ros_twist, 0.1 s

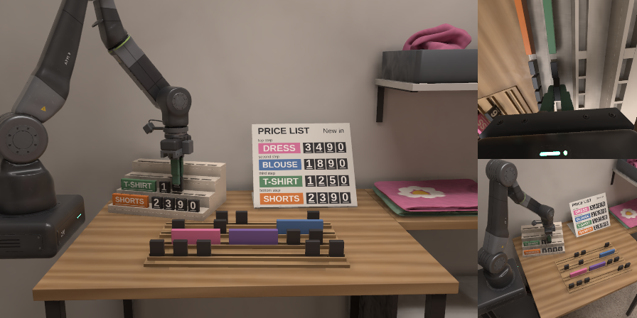R 429 145 894, 0 0 -100, 32 95 0, 11. Base. Camera 572 -1167 1225, 2 98 -20, 100 -3 -1

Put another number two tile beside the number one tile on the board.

twist: {linear: {x: -0.019, y: 0.003, z: 0.000}, angular: {x: 0.00, y: 0.00, z: 0.00}}
gripper: {position: 0.000}
cmd_vel: {linear: {x: 0.000, y: 0.000}, angular: {z: 0.00}}
